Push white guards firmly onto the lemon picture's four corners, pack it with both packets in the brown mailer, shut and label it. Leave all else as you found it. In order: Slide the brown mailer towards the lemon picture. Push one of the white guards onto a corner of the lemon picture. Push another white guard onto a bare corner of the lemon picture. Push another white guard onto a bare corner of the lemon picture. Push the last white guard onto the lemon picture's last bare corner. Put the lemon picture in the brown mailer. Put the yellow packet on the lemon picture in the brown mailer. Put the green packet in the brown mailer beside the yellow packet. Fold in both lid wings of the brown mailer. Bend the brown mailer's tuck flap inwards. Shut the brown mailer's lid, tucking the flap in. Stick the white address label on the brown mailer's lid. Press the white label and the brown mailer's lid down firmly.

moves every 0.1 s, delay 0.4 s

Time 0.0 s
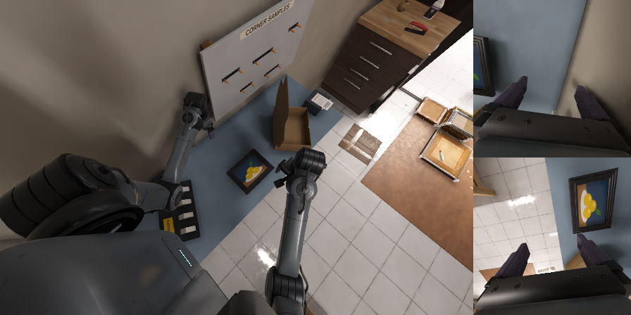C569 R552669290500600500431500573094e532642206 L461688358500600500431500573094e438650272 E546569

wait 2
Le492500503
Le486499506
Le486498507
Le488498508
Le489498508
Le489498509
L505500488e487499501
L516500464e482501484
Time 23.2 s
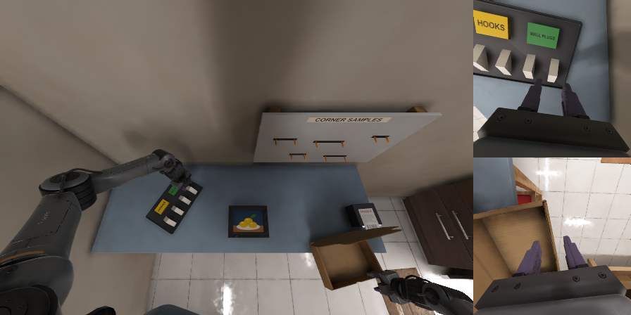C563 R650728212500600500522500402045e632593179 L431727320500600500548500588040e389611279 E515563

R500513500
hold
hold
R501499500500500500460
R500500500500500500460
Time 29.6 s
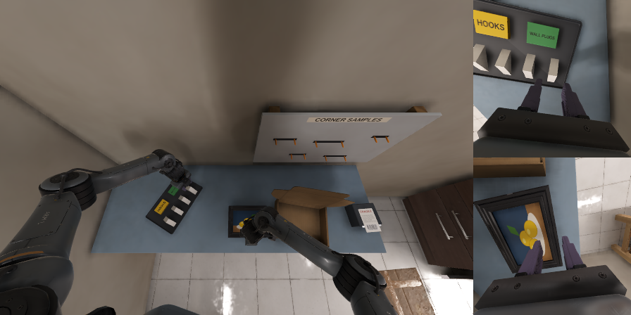C563 R515727258500600499500499400040e580638227 L431727320500600500548500588040e389611279 E515563

R501519500501500500500 L501534500
R500519500 L500529501500500500500
R500517499 L501524500
R500510500 L500513500
L500504500
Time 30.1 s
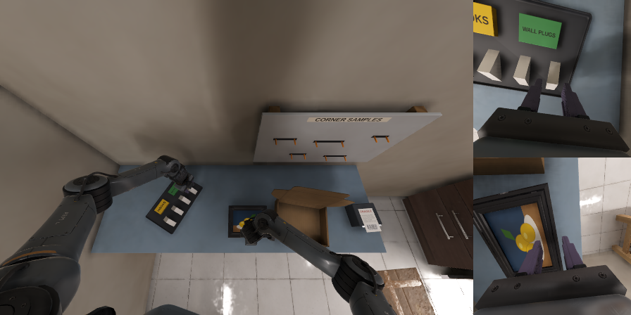C563 R515733259500600499499499400040e580638226 L432741320500600500547500588040e397618279 E515563

hold
R500500500500500500460 L500500500500500500479
hold
hold
hold
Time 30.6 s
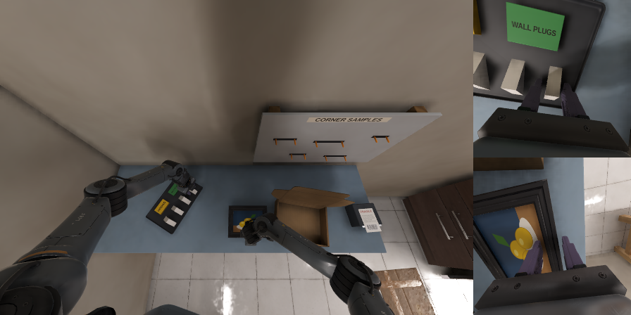C563 R515739258500600500499500400040e578639226 L432749321500600500548500588040e405624279 E515563

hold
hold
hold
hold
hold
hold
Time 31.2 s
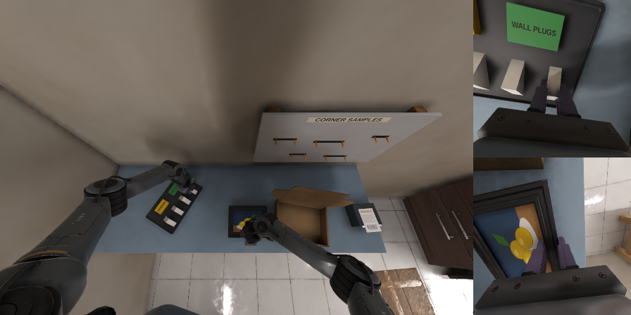C563 R515739258500600500499500400026e578639226 L432749321500600500548500588022e405624279 E515563

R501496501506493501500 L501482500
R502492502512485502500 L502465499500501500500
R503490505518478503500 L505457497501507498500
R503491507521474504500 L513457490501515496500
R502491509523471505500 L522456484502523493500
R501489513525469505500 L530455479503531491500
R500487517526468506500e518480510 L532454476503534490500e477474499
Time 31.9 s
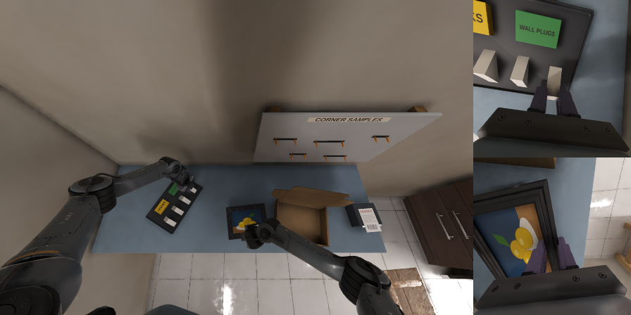C563 R516738259498600508511508401026e583637225 L432741321500600500548500588022e399620279 E515563

R498485520527467506500e516492493 L533454476503534490500
R494484523528467506500e514502480 L532454476503534490500
R491484524528467506500e509504484 L532454475502535490500
R489484526527468506500e501500499 L532455475502535490500
R486484527526469505500e495501505 L532456477503534490500
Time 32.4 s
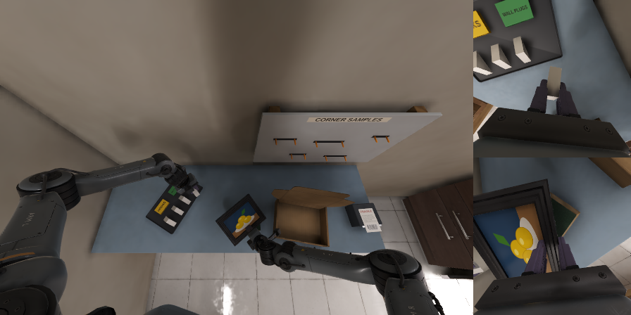C563 R516733264475587542557549434026e597625231 L445717311514599502582488557022e383606278 E515563

R483486525525471505500e489503509 L531461478503529491500
R483489520522473505500 L530467479502524493500
R485493516518477504500 L530474483501517495500
R488496513514483504500e483508506 L530479486500511497500
R492499506507491503500e490508499 L529483486500508498500
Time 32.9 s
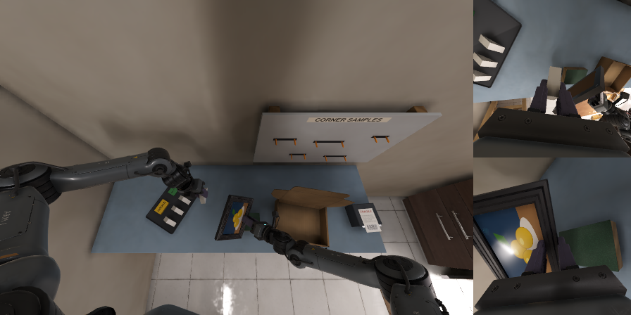C563 R510724279433555550569570516026e600625228 L464690297531595492594468490022e378596279 E515563

R498500501e497503498 L527486487501507498500
R500500501e499501499 L517491492
Re500501499 L506497498
hold
hold
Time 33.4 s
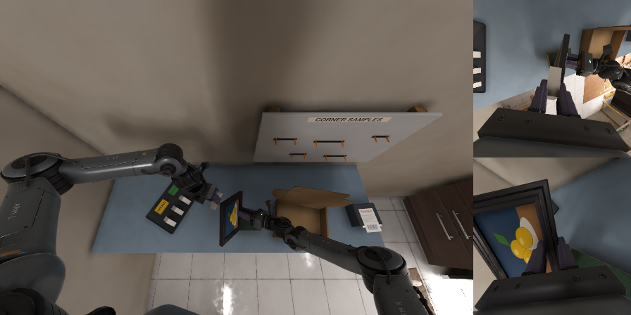C563 R504721285416539537554565553026e592628233 L480677288535592485585462465022e384595285 E515563

L499505501499501498500
L499510502499502497500
L501512500
L504512499
L504512498
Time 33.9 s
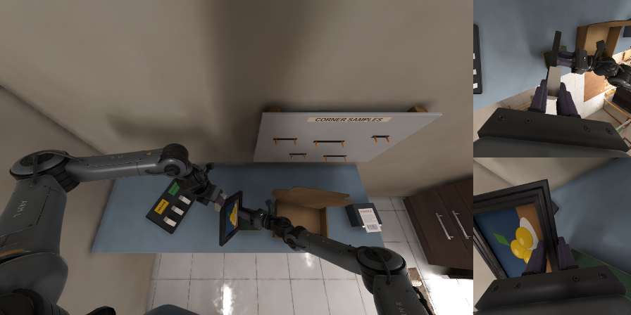C563 R504721285416539537554565553026e592628233 L483675286535592485585461463022e387596287 E515563

L504512498
L505512497
L505512497
L503507499
hold
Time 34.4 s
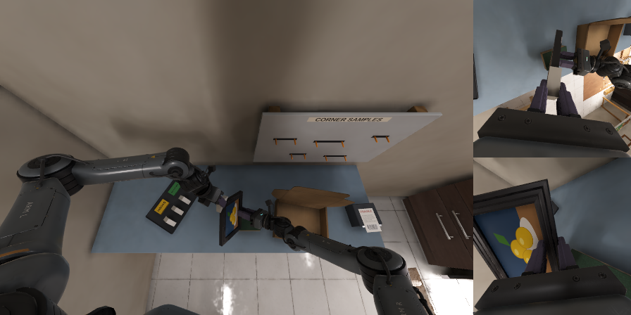C563 R504721285416539537554565553026e592628232 L484682286538591483583459462022e388599286 E515563

hold
L500500500
L500500500500500500490
hold
hold
hold
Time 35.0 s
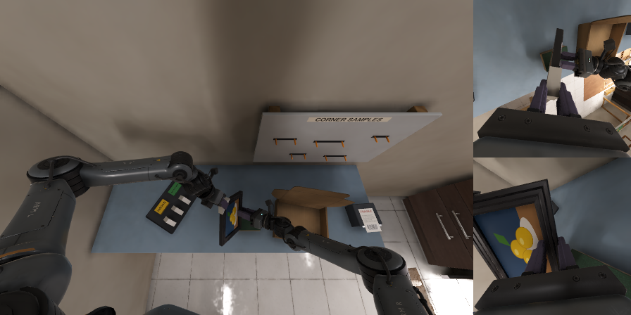C563 R504721285416539537554565553026e592628233 L486686285538591483583459462023e390602286 E515563

hold
L501502500
L502504499
L502505498
L502505499499501501500
L502505498
R499499499501499500500 L502504498500500500500
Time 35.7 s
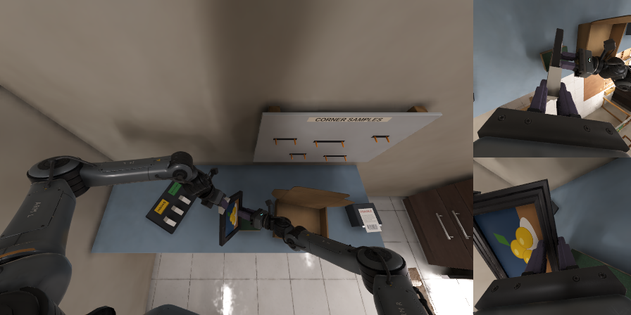C563 R504721285416539537554565553026e592628233 L486686286538591483583459462022e390602286 E515563

hold
hold
L502504498500500500513
hold
hold
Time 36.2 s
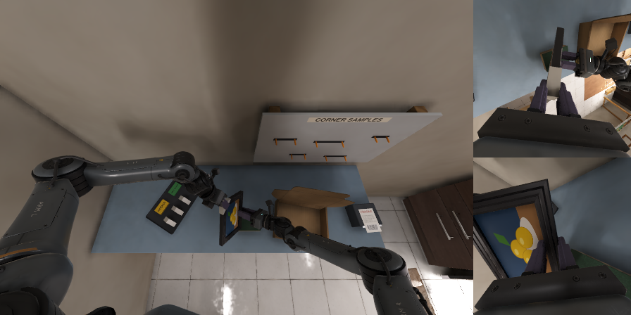C563 R504722285416539538554566552026e592628232 L487687285537591482583459462022e391602286 E515563

hold
hold
hold
L498497501500500500505
L493483504
L485470508500499500500
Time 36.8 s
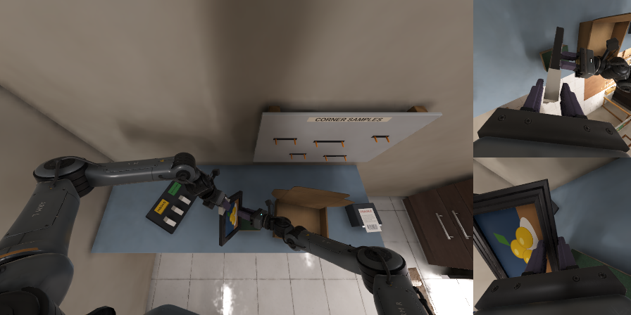C563 R504721285416539537554565553026e592628233 L487688285537591482583459462035e392603286 E515563

L472478514500495502500
L462497518499490503500
L456519519497481506500
R500500500499501501500 L452536518496472508500
R500502498494503504500 L453547515497467510500e485504484
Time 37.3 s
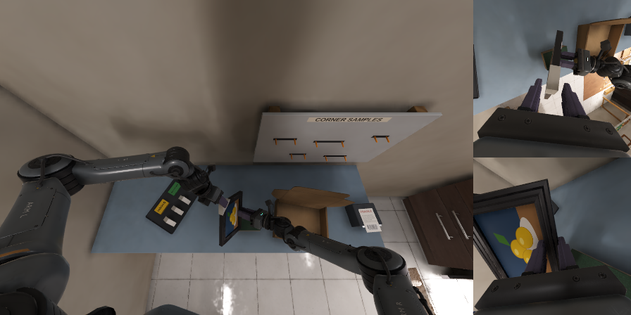C563 R504721285416539537554565553026e592628233 L482680288537591483584459463040e388599286 E515563

R500505495487506507500 L454551514497464511500
R501506492480509510500 L456552513497463511500
R500506490476511512500 L455552512497463512500
R498506489474512513500 L455552512497462512500
R497504488472513513500 L455551511497462511500
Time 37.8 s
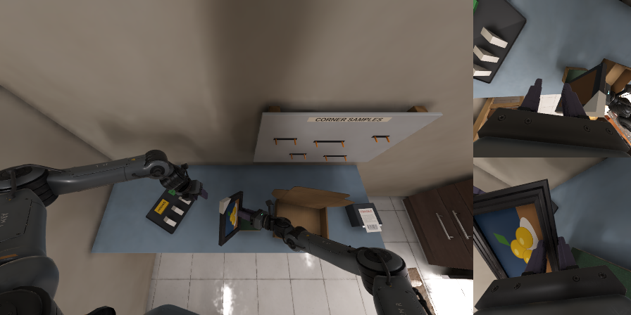C563 R504722285416539537554568550026e592628232 L460693296530595492595470501040e376597277 E515563

R496502488471513513500 L455551511497463511500
R495500488472513514500 L459548510497466511500
R495497489472513514500 L475529506498479507500
R494494489472512513500 L492509501500493502500
R493492491474512513500
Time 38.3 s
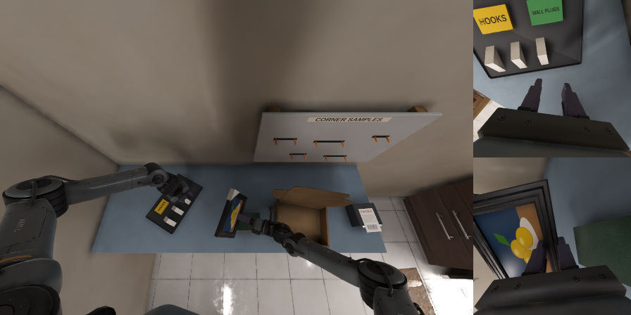C563 R503726279416538538539592495026e592633224 L433725304509600501569493572040e377606273 E515563

R493492492476512512500
R494492493480509510500e503501492
R495492497485507508500e503499496
R498495499492504505500
hold
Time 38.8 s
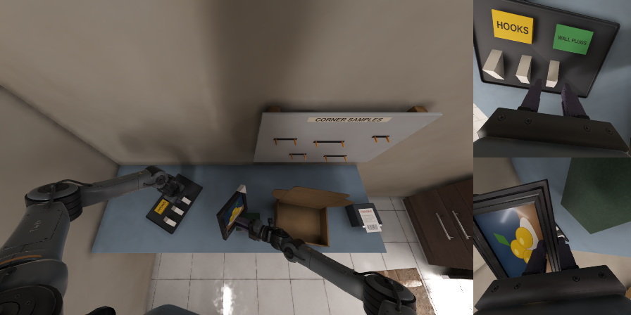C563 R500723273416538538509580441026e594636216 L424735306501600500548500588040e382613272 E515563

hold
hold
hold
hold
L500509500
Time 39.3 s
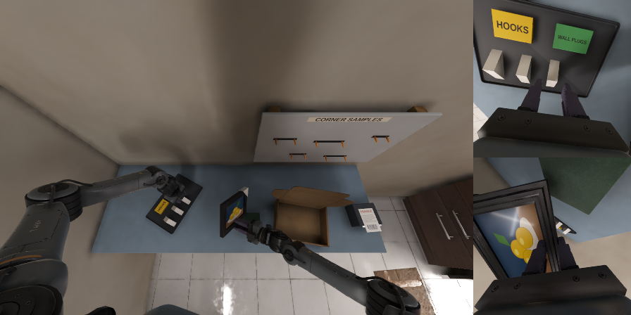C563 R498721271416537538496567426026e596636213 L424735306501600500549500587040e382613272 E515563

L500517501
L501521500500500501500
L500520500500499501500
L500520500
L499519500
L500512500
